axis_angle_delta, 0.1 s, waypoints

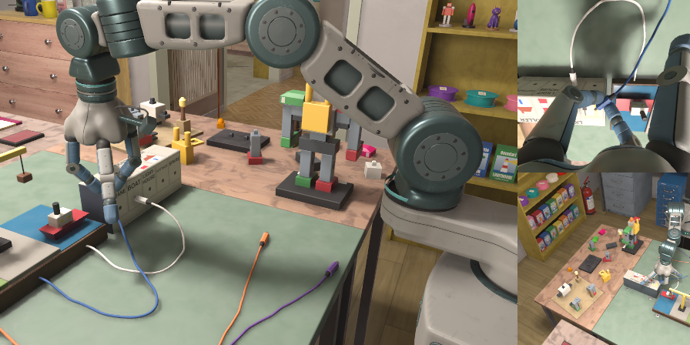R 698 223 104, 8 -5 -100, 57 82 1, 8, tips 0 -13 157, 120 0 142, 0 14 157, -119 0 142. Base. Camera 74 662 460, 52 -75 -41, -81 -58 3

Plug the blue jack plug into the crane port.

position: 0.0 -0.2 -0.7; rotation: -0.27 0.89 0.37 0.9; gripper: 0.7; thumb: 0.0 0.1 0.1; index: 0.1 0.0 -0.1; middle: 0.0 0.0 0.0; ring: -0.2 0.0 -0.2
base: 0.1 0.0 0.0
